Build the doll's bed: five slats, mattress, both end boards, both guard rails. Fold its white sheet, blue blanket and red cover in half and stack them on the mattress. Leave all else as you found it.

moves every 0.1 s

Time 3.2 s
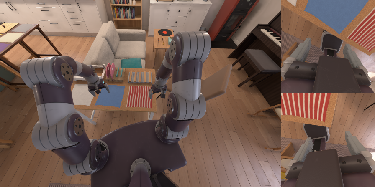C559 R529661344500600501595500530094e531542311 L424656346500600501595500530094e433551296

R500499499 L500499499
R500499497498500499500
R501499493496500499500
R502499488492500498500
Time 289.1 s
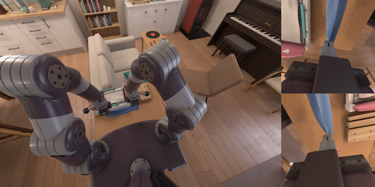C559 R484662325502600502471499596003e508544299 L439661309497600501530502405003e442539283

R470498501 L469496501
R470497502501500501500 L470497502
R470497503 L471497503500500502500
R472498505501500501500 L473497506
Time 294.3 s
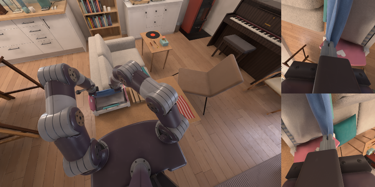C559 R446678373488590541472457586003e487574318 L398677360474592530522536409003e425566306

R504505490504500501500 L504506489
R504506490504500501500 L504505489501500501500
R504506491503500501500 L504506489
R504506491503500501500 L504506490501501502500
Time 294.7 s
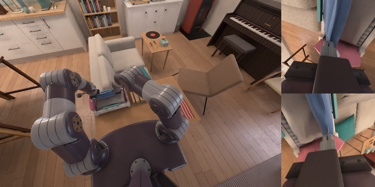C559 R447681370486588545473453584003e489577313 L399680356473591532522538410003e426569302

R504506491503500501500 L503507491
R504507491503500502500 L503507490
R503507491503500502500 L504507490500500501500
R503507491503500501500 L504507490501500501500
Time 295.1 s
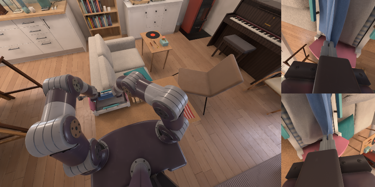C559 R448685366484586549474449582003e491581309 L401684352472590532520539410003e428572298

R504507491503500501500 L503507491501500501500
R504506491503500501500 L503507491501500501500
R504507492503500501500 L504507491
R504507492503500501500 L504507491501500501500
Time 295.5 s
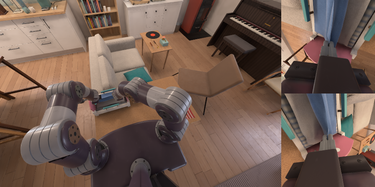C559 R450688363484584552475445580003e494586305 L402687348471590534520540410003e429576294

R503507492504500501500 L503507491
R503507492504500501500 L503508491501500501500
R503508492504500501500 L503508491
R503508492503500501500e500507496 L503508492500500501500
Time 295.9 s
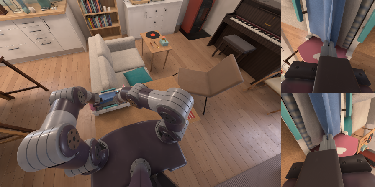C559 R451691360482581557476441577003e496591301 L403691345470589535519541411003e431580290

R504509492503500501500 L503509492500501502500
R504510492504500501500e499508495 L503510491e503509495
R504509492504500501500 L503508491501500501500
R503507492503500501500 L503507492
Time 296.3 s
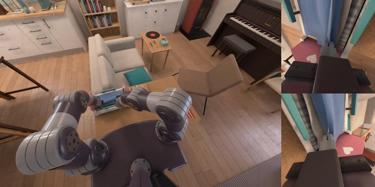C559 R452696356482577560476437574003e496594299 L404696341469588535518542411003e432584288

R502504493 L503505493e501504498
R502503495 L502503495e500501501
Re496498502 Le500500501
hold
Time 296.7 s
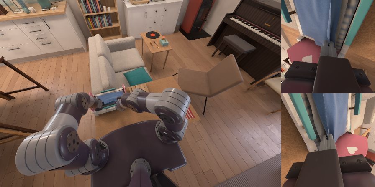C559 R452698355481577561477436573003e495595298 L404698340468588535518542411003e432586288

hold
hold
hold
hold
